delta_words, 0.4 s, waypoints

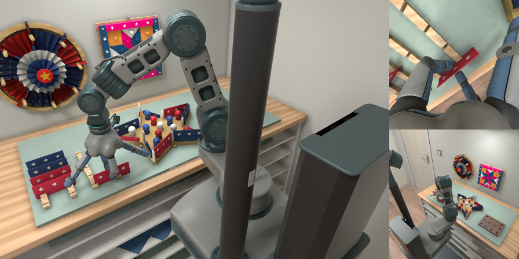R -272 581 652, -1 100 2, 56 2 -83, 15, tips 0 -18 157, 124 0 139, 0 17 157, -124 0 138. Base. Camera 630, -1 55 84, 100 1 0

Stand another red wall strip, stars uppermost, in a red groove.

R right 12 up 10 away 9 tipnear 1 tipright 1 open 1t500500500i500500500m500500500r500500501 B500500500
